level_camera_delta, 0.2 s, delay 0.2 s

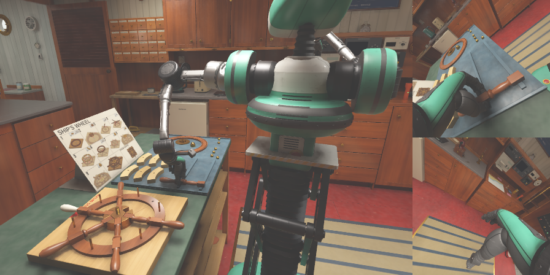R 549 86 1368, 0 100 0, 43 0 91, 96, tips 15 -12 123, 21 106 124, 4 106 125, -13 107 122, -28 104 102. L -122 523 924, 0 100 0, -23 0 -97, 17, tips 15 -30 125, 23 -63 126, 6 -63 126, -10 -41 66, -21 -39 60. Base. Camera 558, -1 34 94, 100 2 0

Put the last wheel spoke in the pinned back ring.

R500500500 L500500500500500500483t502480493i499509496m500508496r500500497l500500497
